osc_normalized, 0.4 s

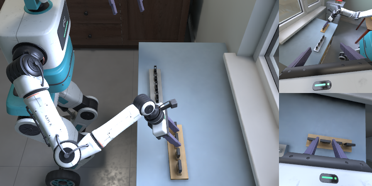R 578 -316 69, 52 0 -85, -1 -100 0, 58. L 394 217 311, 24 -78 -58, -88 -42 20, 128. Camera 410 -909 1072, 2 64 -77, 100 -3 0

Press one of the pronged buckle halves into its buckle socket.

[-0.002, -0.001, -0.047, 0.000, 0.000, 0.000, 0.10, 0.000, 0.000, 0.000, 0.000, 0.000, 0.000, -1.00]
